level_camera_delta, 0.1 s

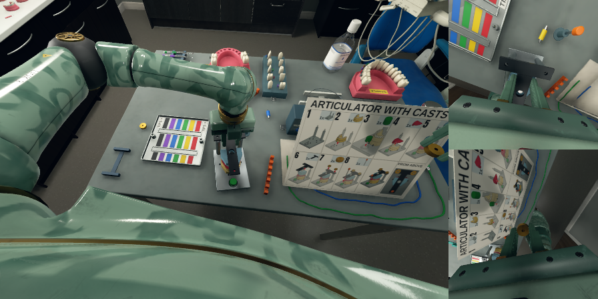R 390 282 167, 0 100 0, 42 0 -91, 23. L 19 466 298, -1 100 0, 99 1 11, 29. Base. Head 15 60. Camera 592, 0 87 50, 100 0 0

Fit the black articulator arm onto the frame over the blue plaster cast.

R500500500500500500492 L500503500500501500492 B500500500 E500500
